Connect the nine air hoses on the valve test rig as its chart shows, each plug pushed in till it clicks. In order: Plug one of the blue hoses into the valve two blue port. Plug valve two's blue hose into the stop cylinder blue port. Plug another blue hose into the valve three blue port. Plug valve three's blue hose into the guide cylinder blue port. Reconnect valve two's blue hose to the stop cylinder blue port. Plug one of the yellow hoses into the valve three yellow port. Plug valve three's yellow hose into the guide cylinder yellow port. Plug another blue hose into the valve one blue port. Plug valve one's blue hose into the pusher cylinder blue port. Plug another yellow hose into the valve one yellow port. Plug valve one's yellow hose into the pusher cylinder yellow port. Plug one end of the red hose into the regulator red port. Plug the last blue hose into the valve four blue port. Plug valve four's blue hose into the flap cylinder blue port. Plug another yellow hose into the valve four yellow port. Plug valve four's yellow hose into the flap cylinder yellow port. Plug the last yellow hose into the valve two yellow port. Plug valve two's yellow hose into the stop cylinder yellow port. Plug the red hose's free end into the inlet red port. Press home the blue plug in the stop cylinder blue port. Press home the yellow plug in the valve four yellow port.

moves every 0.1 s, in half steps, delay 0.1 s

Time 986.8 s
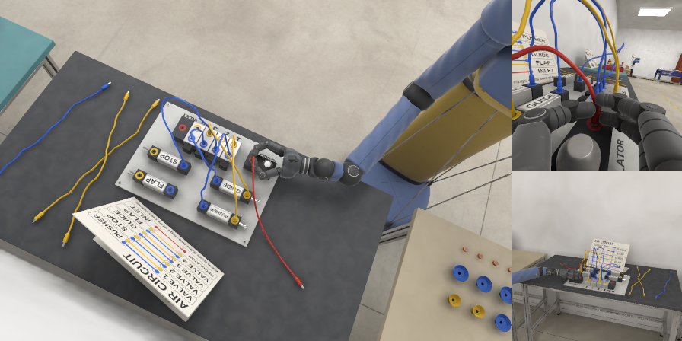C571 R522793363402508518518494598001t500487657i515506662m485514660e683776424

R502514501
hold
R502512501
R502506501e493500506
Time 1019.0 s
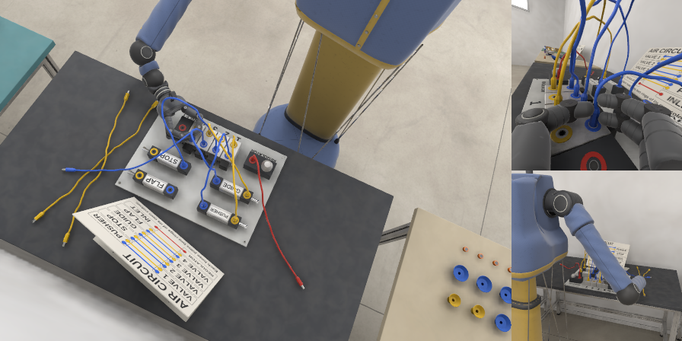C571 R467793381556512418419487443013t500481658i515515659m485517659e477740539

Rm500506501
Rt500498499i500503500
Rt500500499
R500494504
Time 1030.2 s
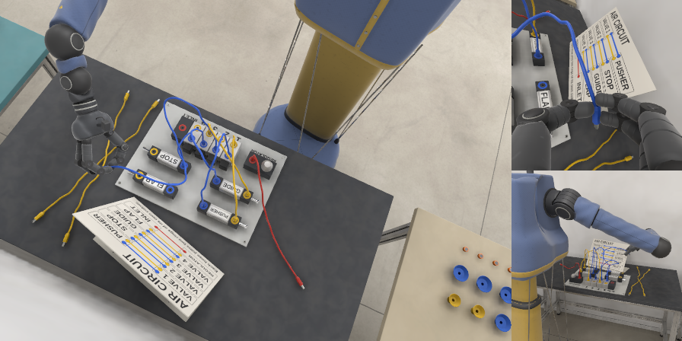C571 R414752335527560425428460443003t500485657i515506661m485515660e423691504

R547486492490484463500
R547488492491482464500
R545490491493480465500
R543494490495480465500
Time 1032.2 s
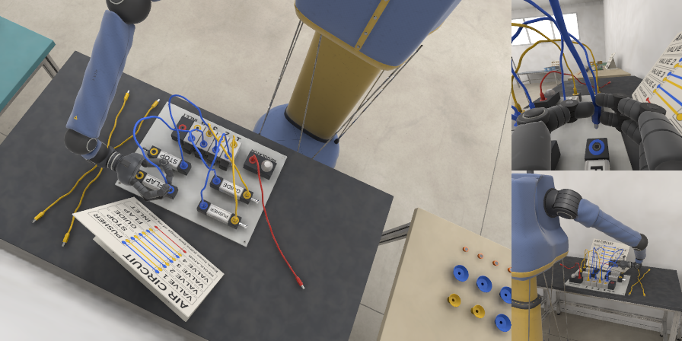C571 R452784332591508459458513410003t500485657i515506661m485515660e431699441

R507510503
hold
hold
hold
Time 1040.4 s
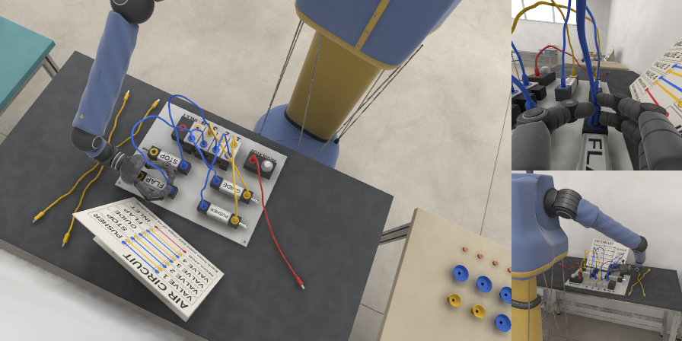C571 R451794333589516456456497410002t500486656i515507662m485514660e432703444

R506512502
R506512502
hold
R506506502
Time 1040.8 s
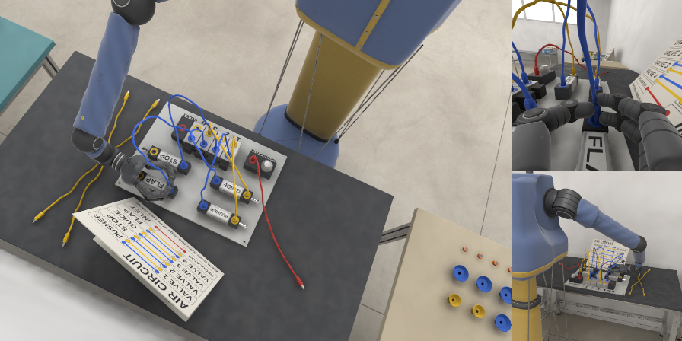C571 R451794333589516456456497410002t500486657i515507662m485514660e432702444

R506498502
R506494502
R506492502
hold
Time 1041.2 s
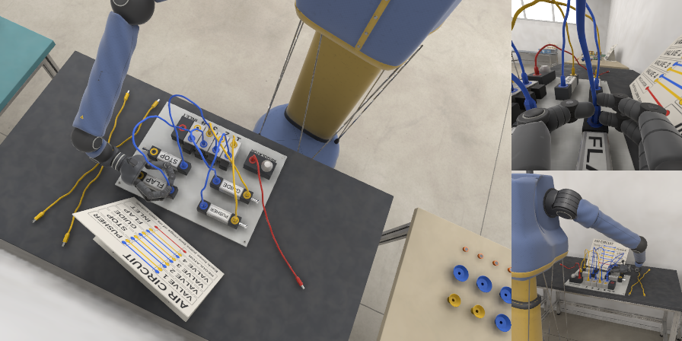C571 R451794333589516457456497410002t500486657i515507662m485514660e432703445

hold
R506496500
R506500500
hold
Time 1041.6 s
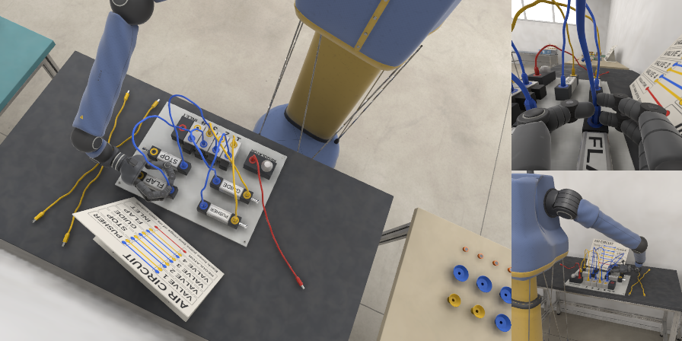C571 R451794333589516457456497410002t500486657i515507662m485514660e432703445

hold
Rt500510495i500491492m500490494
Rt500499500i500505497m500500498
Rt500491502i500513498m500507499
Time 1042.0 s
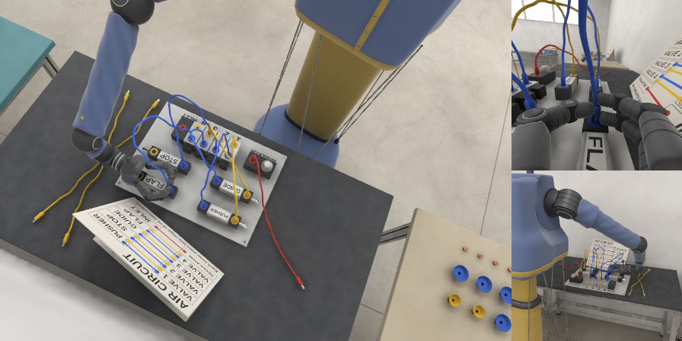C571 R451794333589516457456497410005t500485657i515511662m485515660e432703445

Rt500490503i500513498m500508500
Rt500490503i500511498m500508501
Rt500496501i500505500m500506501
Rt500500499i500501500
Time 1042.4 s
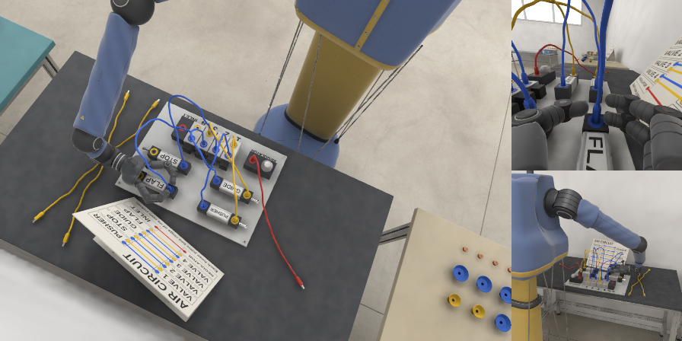C571 R452794333589516457456497410026t500475659i515524660m485523660e432703445

R501496503t500500499m500503500
R495490507m500499500
R485482511m500499500
R469476517
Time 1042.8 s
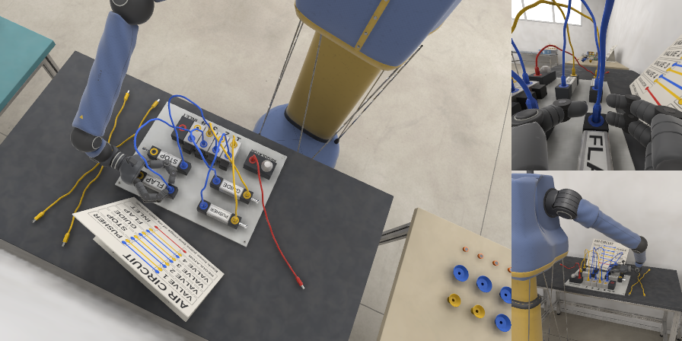C571 R449793334589516456456497410026t500475658i515523660m485524660e431701446

R455472524m500499500
R441464532i500501500
R434458533t500496500i500505500m500504500
R434460522t500493500i500507500m500507500
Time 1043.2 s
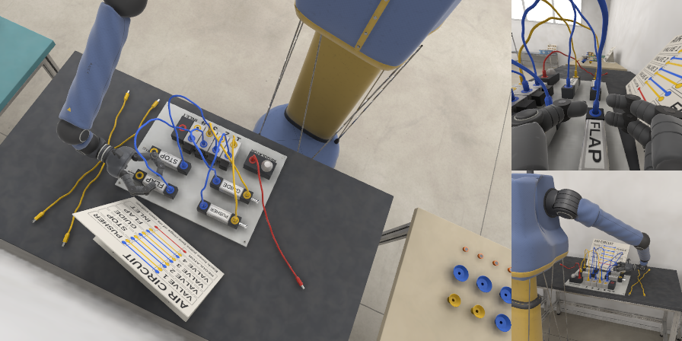C571 R437786340588516456456497410028t500474658i515524660m485524660e427694446

R438464509499500502500i500506500
R440468507501506509500
R438470517504516517500
R442476530503522523500e474496613
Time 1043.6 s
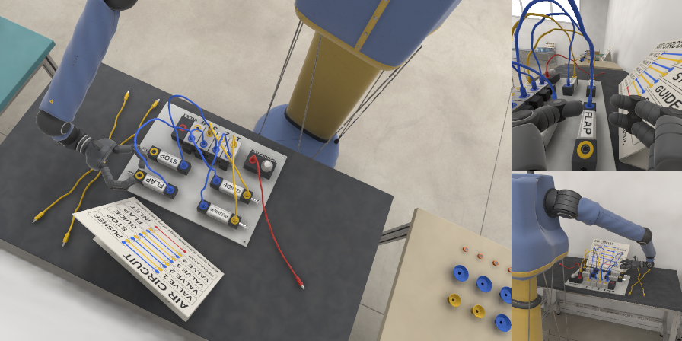C571 R423780343585522452452495413040t500468658i515530660m485530660e423687449

R454480533504524526500e478506639
R457482534505526528500e489510645
R460486533507528529500e496510637
R461488536510530528500e504508634
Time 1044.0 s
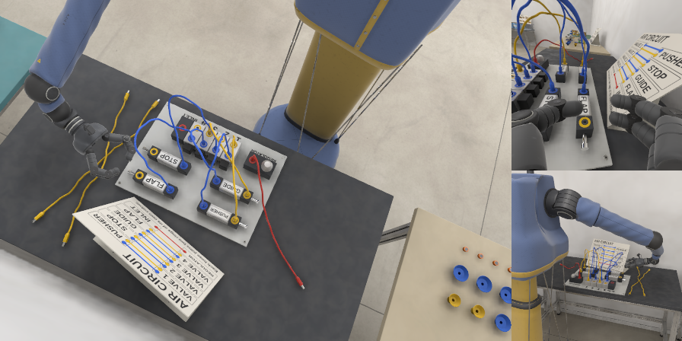C571 R412778349570539440439488422040t500468658i515530660m485531660e420688480

R465490537511530526500e508502620
R467492542513530527500
R468494545513530527500
R472496547515528526500
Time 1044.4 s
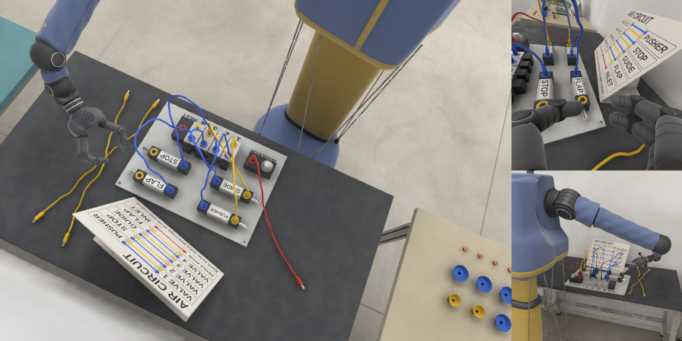C571 R404777357547556432427482434040t500468658i515530660m485531660e421686504

R473500549516528524500
R475500548517530522500
R476504551519530521500
R478502552520530519500
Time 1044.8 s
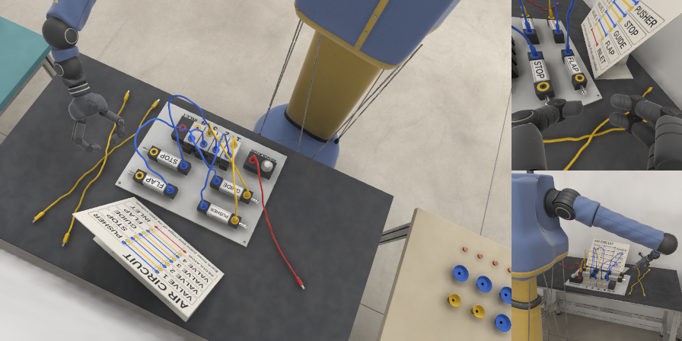C571 R397778368523570433418477448040t500468658i515530660m485531660e423679519

R479506554521528517500
R481508555524528515500
R483510556525528513500
R484510558528528512500
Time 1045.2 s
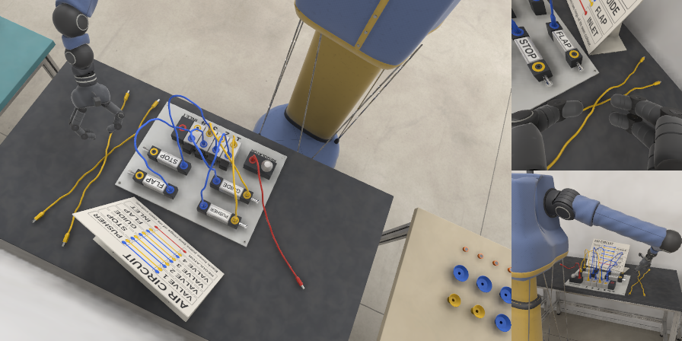C571 R392781379502582442411475462040t500468658i515530660m485531660e423674527

R486510559529528508500
R489512556528528505500
R491514557530528502500
R493516558531528498500e491502475
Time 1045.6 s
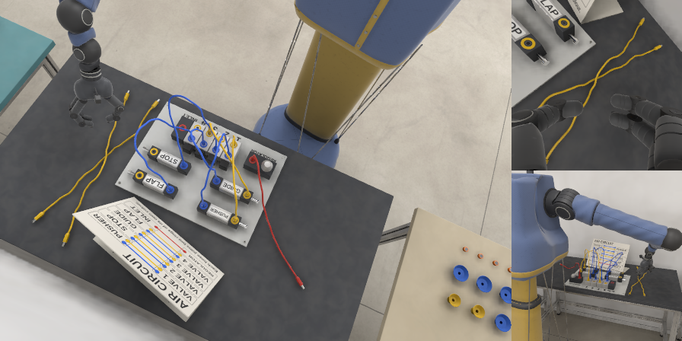C571 R388784392489591460405478476040t500468658i515530660m485531660e423672527

R495518559532528496500
R497520558531526494500
R501522559531526489500
R507522561530528486500
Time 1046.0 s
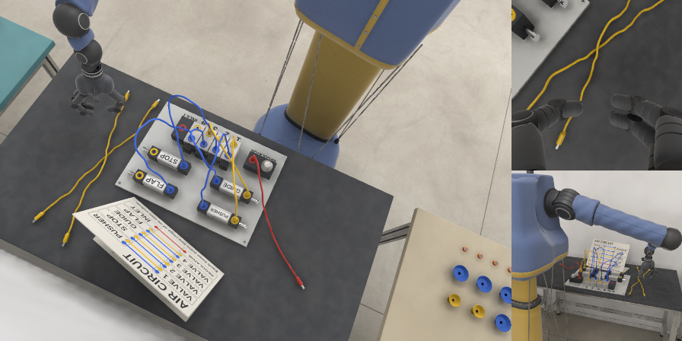C571 R387789405488598482401486491040t500468658i515530660m485531660e421673522

R510524563527528483500
R521530568523522481500
R532536574520518484500
R543538568513512490500
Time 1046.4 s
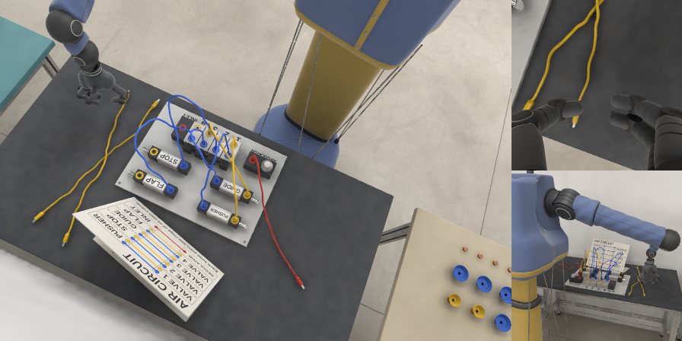C571 R391796420498600498400498507040t500468658i515530660m485531660e421676520

R548534555
R546526539
R540518523501500498500
R526510511
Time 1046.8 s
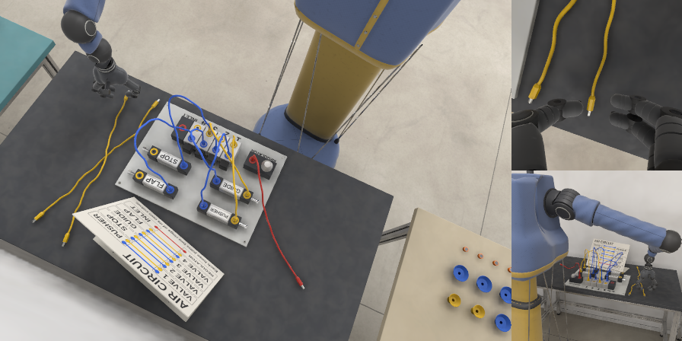C571 R399802428499600501400499509040t500468658i515530660m485531660e423675525

hold
R504498502
hold
hold
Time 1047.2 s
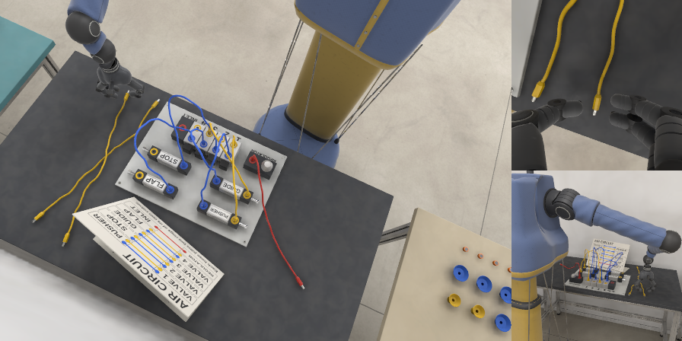C571 R401803429500600501400500509040t500468658i515530660m485531660e423675525

hold
R502496501
R500496500
hold
hold
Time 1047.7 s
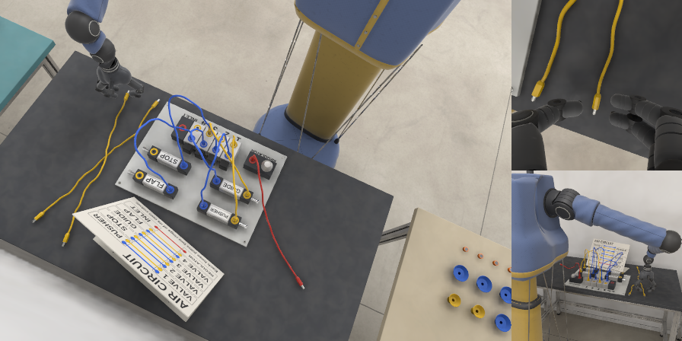C571 R400803429500600501400500509040t500468658i515530660m485531660e423675525

hold
R503506499t500507500i500495500m500495500
R504518495
R505524493t500506500i500495500m500495500
R503522493i500496500m500495500
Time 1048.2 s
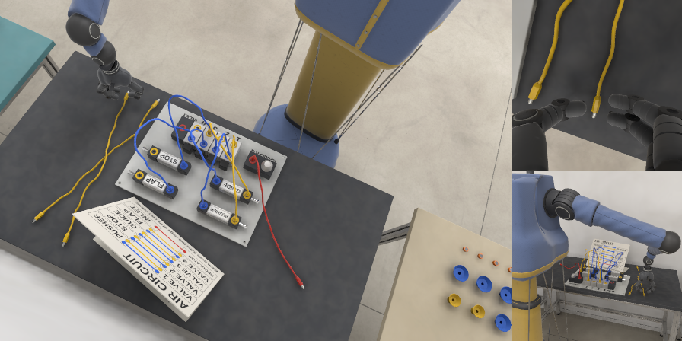C571 R400806428500600501400500509029t500474658i515526660m485526660e423678524

R502520496i500497500e499508491
R503516499t500497500i500499500m500499500
R503512499t500500499i500498499m500498499
R504510502t500501500i500499500m500499500
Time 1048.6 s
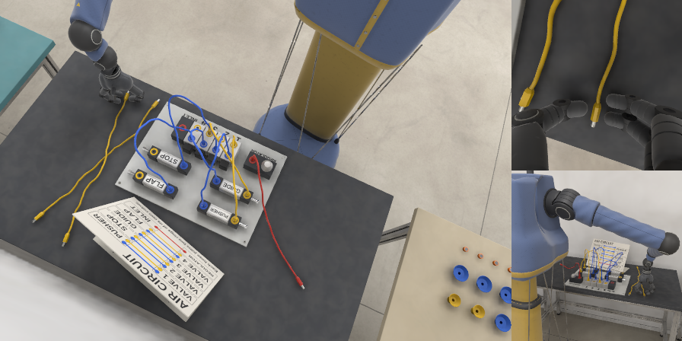C571 R400811427500600501400500509027t500473658i515523660m485523660e423679522

R504506502t500503499i500498499m500498499
Rt500505498i500496499m500496499
R504500500t500501501i500500501m500500501
Rt500502501i500498501m500497501
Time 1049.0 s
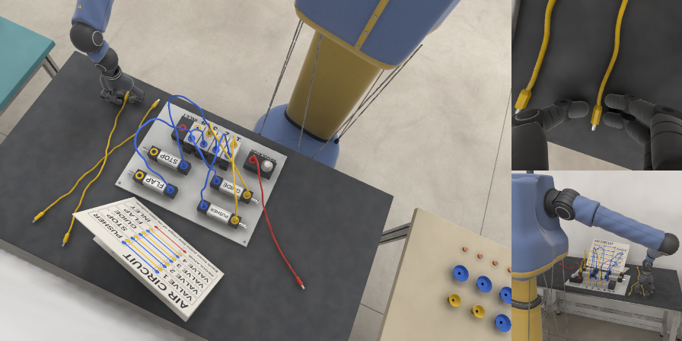C571 R400812428500600501400500509020t500477658i515520659m485520659e424680522

Rt500503501i500497501m500496501
Rt500504501i500496501
R502500501t500504500i500496500m500495500
Rt500504500i500496500m500495500
Ri500496500
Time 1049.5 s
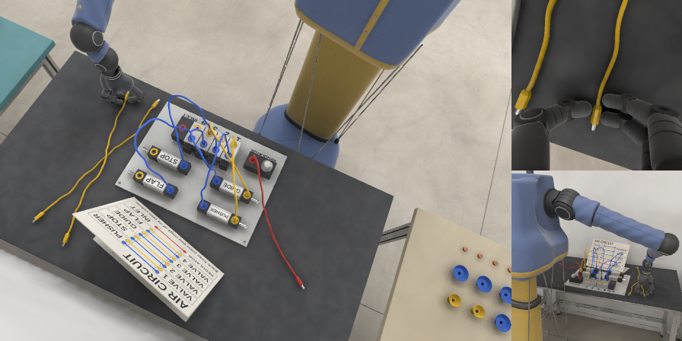C571 R400812428500600501400500509012t500482658i515516659m485515660e424680522

Rt500503501i500496501m500496501
Rt500498501i500496501m500501501
Ri500496500
Rt500498500i500495500
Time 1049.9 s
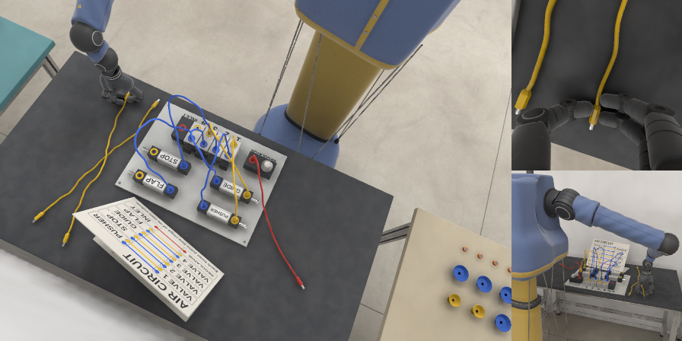C571 R400812428500600501400500509008t500482659i515513660m485513660e424680522

Ri500495500m500501500
Ri500495500
Ri500495500
Ri500495500
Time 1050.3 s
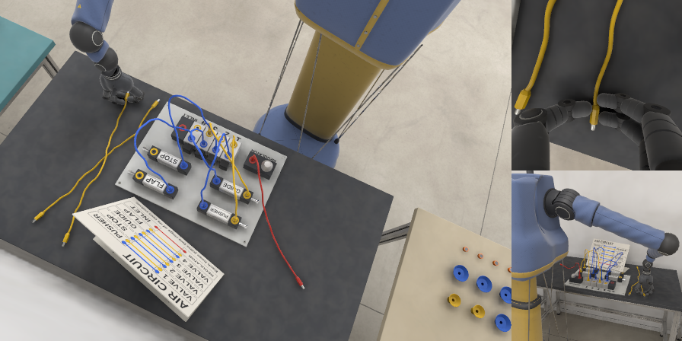C571 R400812428500600501400500509008t500481659i515508660m485514660e424680522

Ri500495500
R504500500500500500500t500502500i500499500m500499500
Rt500506498i500498498m500496498
Rt500509496i500495497m500494497
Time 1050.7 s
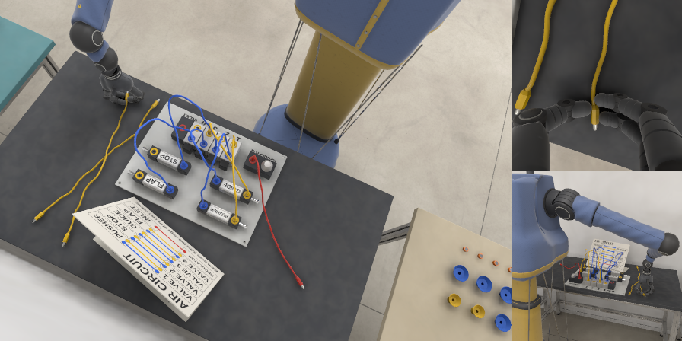C571 R400812428500600501400500509007t500481659i515506660m485514660e424680522

Rt500509496m500493497
R504500502i500494497
hold
hold
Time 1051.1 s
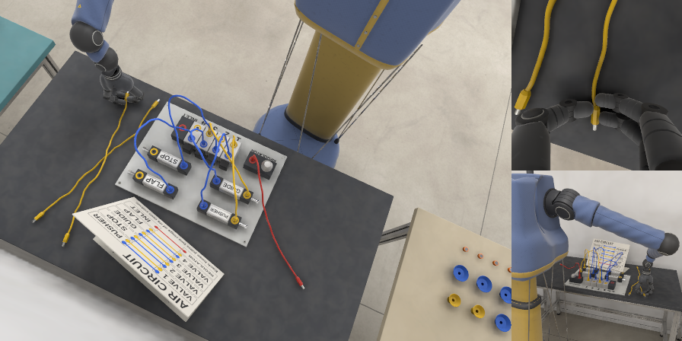C571 R400812428500600501400500509004t500484658i515507660m485514660e424680522

Rm500493497
R504496502t500512494i500490495m500489495
R504490502t500517490i500486492m500486493
R504482500m500485492
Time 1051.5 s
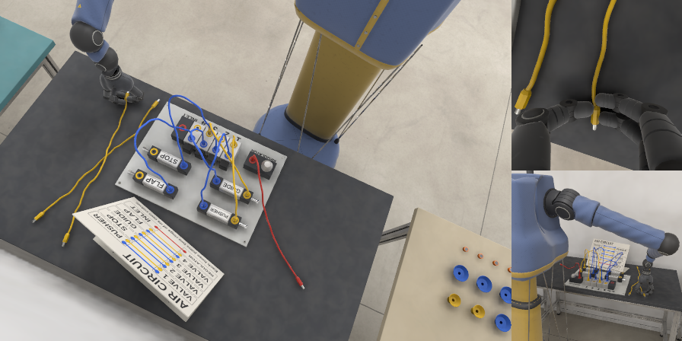C571 R400811428500600501400500509002t500485658i515506660m485513660e424679522

R504474502t500516490i500486491
R510462517
R518450536498500499500i500485491
R529444556493500497500
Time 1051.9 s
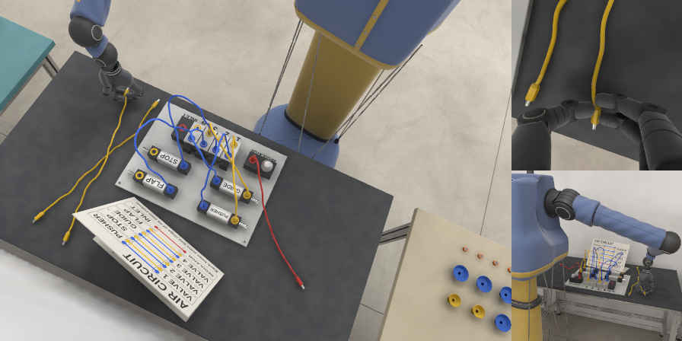C571 R402805431500600500400500509001t500486657i515506660m485514660e424674527

R536446565486500492500
R537454561476500485500
R537464546468498484500
R536472533463498484500
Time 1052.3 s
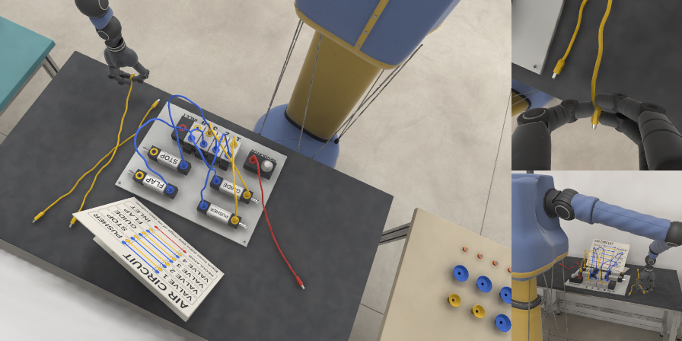C571 R409796442507599486401508508001t500486657i515506661m485514660e428656545

R538474523461498486500
R538476514460500487500
R538478507458500491500
R540480502457500493500t500516491m500484492
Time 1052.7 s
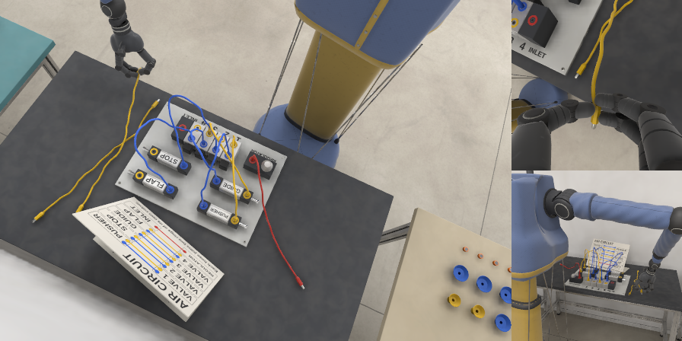C571 R417791444515591461402518504001t500486657i515506661m485513660e432640556

R540480497456500497500
R542482492455500498500
R541484489456502501500i500485490
R543484486456502501500
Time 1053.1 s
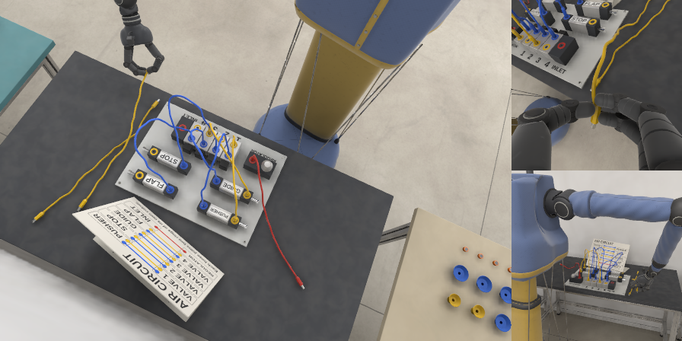C571 R425787442516576437402519498001t500486657i515506661m485513660e434633559

R543484479455500503500
R546484474457500504500
R547486470456500506500
R547486466456498506500
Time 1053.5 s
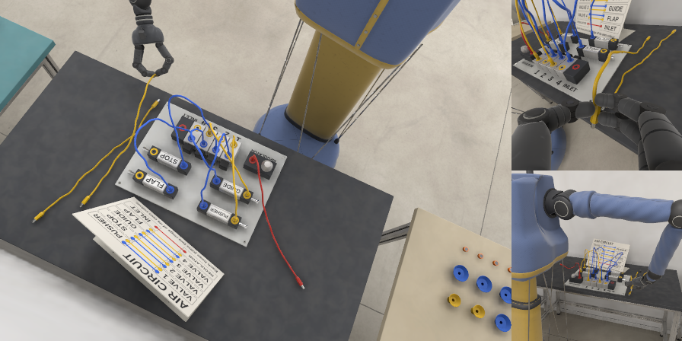C571 R434784437514555418401515493000t500486658i515506661m485512660e434638559

R550488463456496506500
R554488455458494506500
R555490452459494504500
R556490443459492504500
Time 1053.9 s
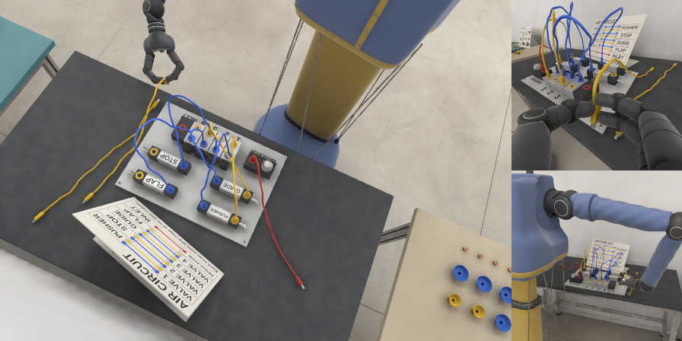C571 R444781428517531406401509485001t500486658i515506661m485512660e434653556

R559492438461488505500e502606468
R563494429465482505500e501600461
R566494420471480503500e501594457
R569500414481482499500
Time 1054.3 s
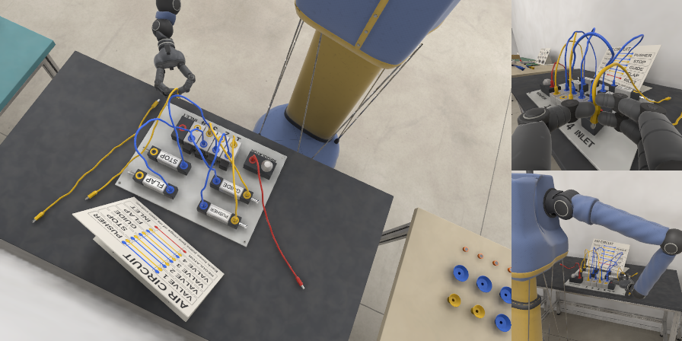C571 R457780413527508404404501473001t500486658i515507662m485512660e434672549

R567506413489486495500
R559510423
R546512437500496500500
R534514451
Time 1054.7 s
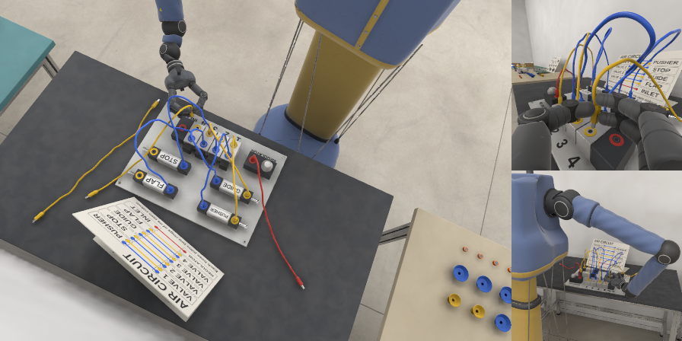C571 R469782396534503406406502466001t500486658i515506662m485512660e434686542

R521514465
R512508481
hold
hold
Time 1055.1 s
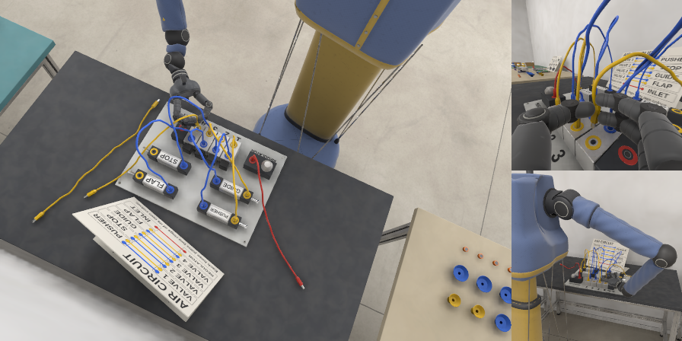C571 R471784392534503406406502466001t500486658i515507662m485512660e435690539

hold
hold
hold
hold
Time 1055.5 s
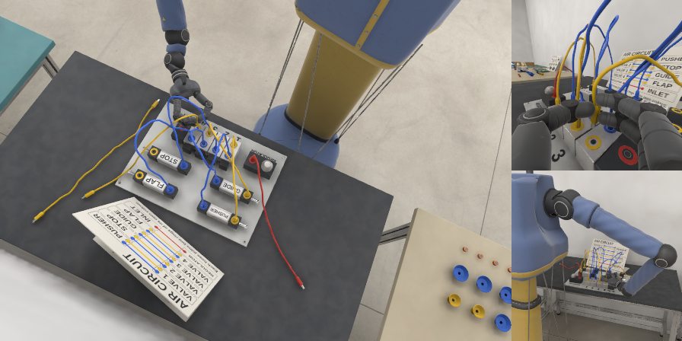C571 R471784392534503406406502466001t500486658i515507662m485512660e435690539

hold
hold
R503502503499500508500
R504508506497500516500
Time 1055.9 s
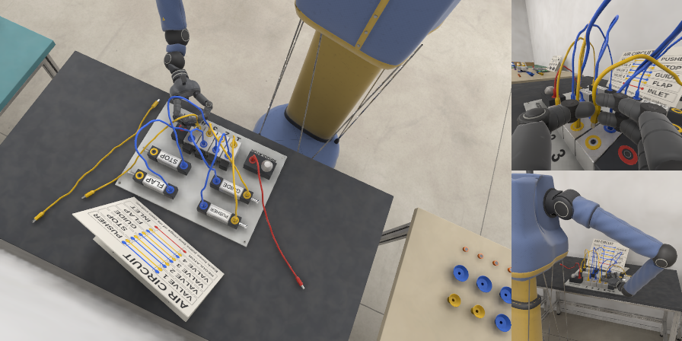C571 R471785392534504406406500466001t500486658i515507662m485512660e435689539

R505510509498500521500
R505510509498500521500
Rt500517490i500483489m500484492
R501500503500500504500
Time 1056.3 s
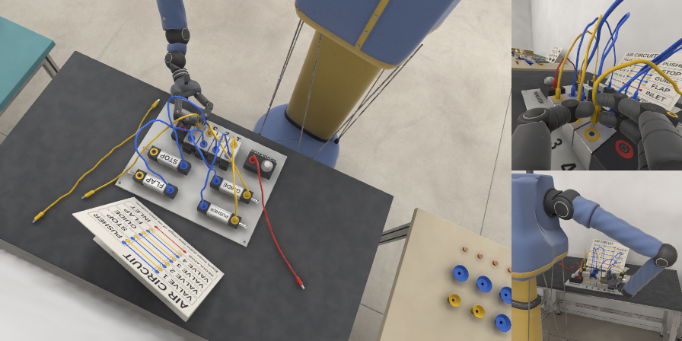C571 R471787393533507406407488466001t500486658i515507662m485512660e435689539

hold
hold
hold
R504502500501500503500
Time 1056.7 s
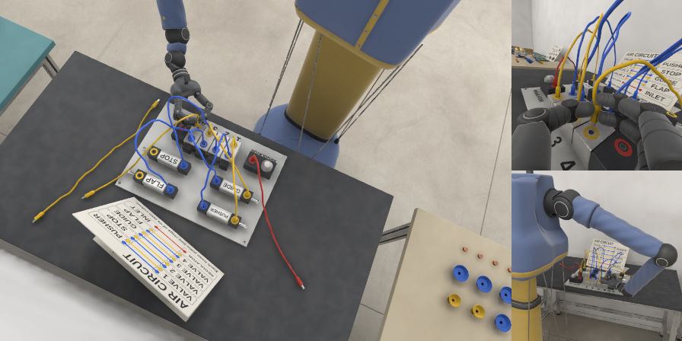C571 R471787393533507406407488466001t500486658i515507662m485512660e434689539

R504506500
R504506502502500501500
R504506502504500502500e496498494
R504506502
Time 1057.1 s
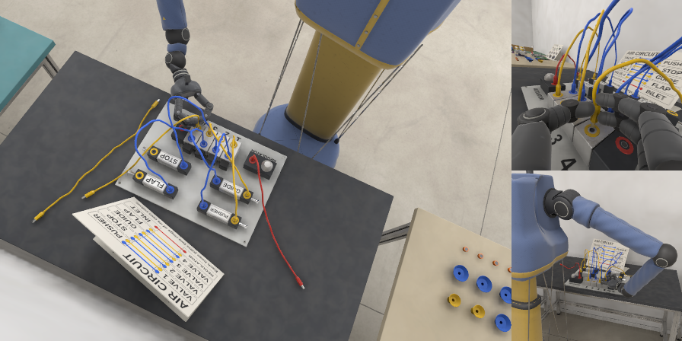C571 R471789394533509406407488466001t500486658i515507662m485512660e434689539

R503506499
R502508501
R502506501
R504506502
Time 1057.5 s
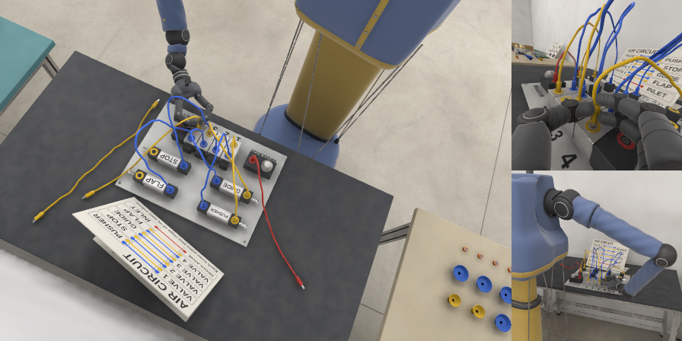C571 R471791394533509406407488466001t500486658i515507662m485512660e434690538

R504508500
hold
hold
hold
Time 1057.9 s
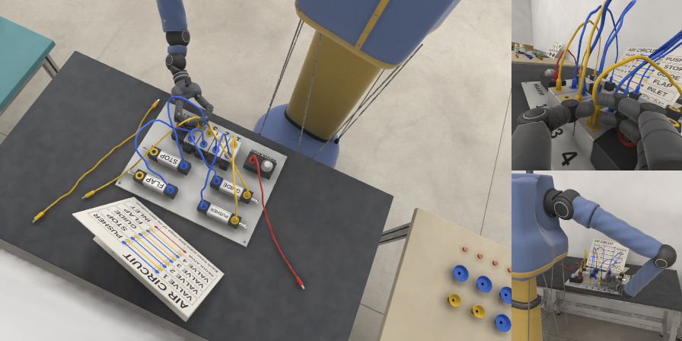C571 R471792393533510406407488466001t500486658i515507662m485512660e434690538

hold
Rt500515490i500485489m500486492
Rt500506496i500497494m500495496
Rt500495500i500510498m500506499
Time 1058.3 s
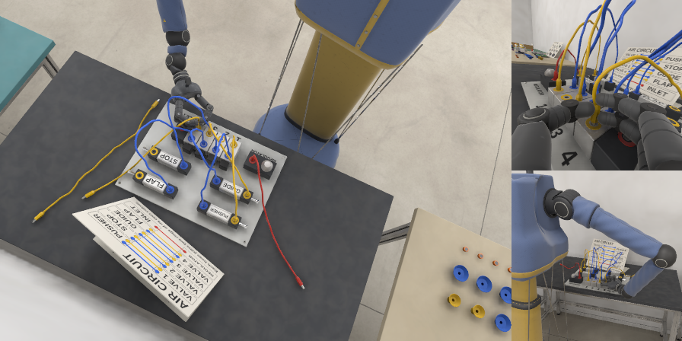C571 R472792394533510406407488466002t500485658i515508662m485512660e434690538

Rt500492501i500513498m500509500
Rt500491502i500512498m500510500
Rt500494501i500508499m500506501
Rt500498500i500503500m500502500
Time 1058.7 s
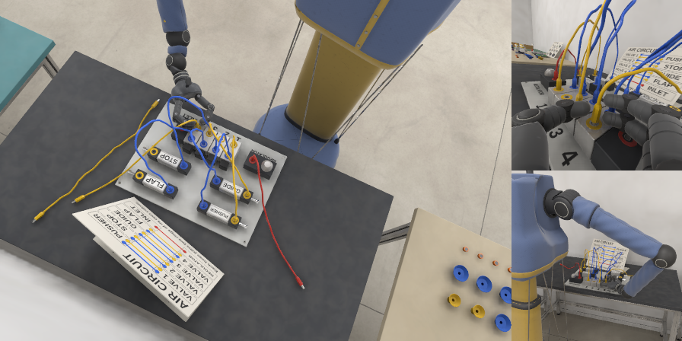C571 R472792393533510406407488466023t500477659i515522660m485522660e434691538

hold
R503498499502502496500i500499500
R503500497502502490500
R504500495504500486500
